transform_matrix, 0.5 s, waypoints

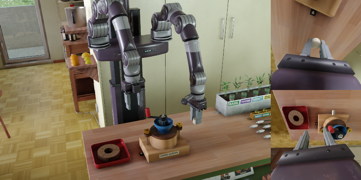R 506 -107 247, 0 1 -100, -19 98 1, 49. L 513 206 110, 0 1 -100, -98 -18 0, 30. Base. Camera 1555 -349 807, -89 21 -41, 25 97 -5
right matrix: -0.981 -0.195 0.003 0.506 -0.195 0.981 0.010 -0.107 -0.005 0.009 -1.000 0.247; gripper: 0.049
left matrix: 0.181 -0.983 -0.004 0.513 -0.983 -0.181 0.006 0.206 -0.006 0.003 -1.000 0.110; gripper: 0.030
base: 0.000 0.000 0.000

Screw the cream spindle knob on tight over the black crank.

right matrix: -0.999 -0.045 0.003 0.460 -0.045 0.999 0.002 -0.216 -0.003 0.002 -1.000 0.229
left matrix: 0.613 -0.790 -0.005 0.538 -0.790 -0.613 0.004 0.099 -0.006 0.002 -1.000 0.185; gripper: 0.021
